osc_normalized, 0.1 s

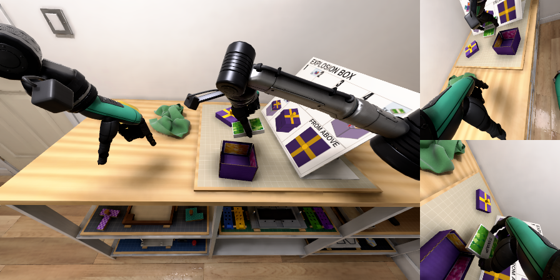R 551 -183 135, -6 -45 -89, 99 -16 1, 40, tips 15 8 124, 15 82 125, 6 45 63, -10 42 56, -22 42 51. L 482 135 128, -9 13 -99, -60 78 16, 71, tips 15 12 123, 15 -104 124, 6 -44 74, -10 -40 66, -21 -39 60. Base. Camera 214 -13 375, 75 -13 -65, -14 -99 4

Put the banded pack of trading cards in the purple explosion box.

[-0.112, 0.068, -0.024, -0.048, 0.017, -0.036, 0.49, 0.000, 0.000, 0.000, 0.000, 0.000, 0.000, 0.000, 0.000, 0.000, 0.000, 0.000, 0.000, 0.000, 0.000, 0.000, 0.000, 0.000, 0.000, 0.000, 0.000, 0.000, -0.49, 0.000, 0.000, 0.000, 0.000, 0.000, 0.000, 0.000, 0.000, 0.000, 0.000, 0.000, 0.000, 0.000, 0.000, 0.000, 0.000, 0.000, 0.000]
